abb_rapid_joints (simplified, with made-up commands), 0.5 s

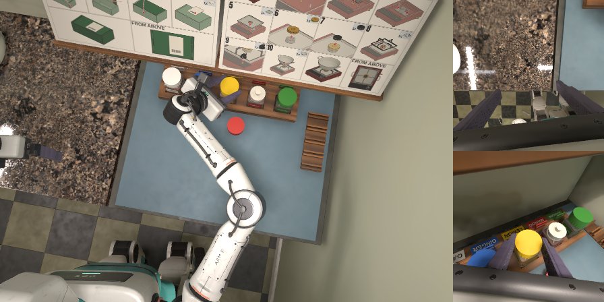R joints 103 30 -107 73 57 -83 91, 691 -337 131, 50 -52 -70, -71 -70 1, 57. L joints 117 34 -82 87 -67 114 -120, 440 175 279, 0 0 -100, 0 -100 0, 128. Torso joints 371. Base. Camera 332 -328 1158, 15 0 -99, 2 -100 1
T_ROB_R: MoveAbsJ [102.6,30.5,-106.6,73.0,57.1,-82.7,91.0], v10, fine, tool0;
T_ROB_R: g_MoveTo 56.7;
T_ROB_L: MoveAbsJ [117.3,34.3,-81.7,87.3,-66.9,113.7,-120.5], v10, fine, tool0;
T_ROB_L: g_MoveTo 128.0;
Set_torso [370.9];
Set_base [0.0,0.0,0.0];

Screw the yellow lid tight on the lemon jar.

T_ROB_R: MoveAbsJ [100.7,22.5,-106.5,61.0,59.0,-88.8,96.5], v100, fine, tool0;
T_ROB_R: g_MoveTo 47.3;
T_ROB_L: MoveAbsJ [117.1,34.4,-81.8,87.4,-67.0,113.5,-120.5], v10, fine, tool0;
Set_torso [372.3];
Set_base [0.0,-0.1,0.0];
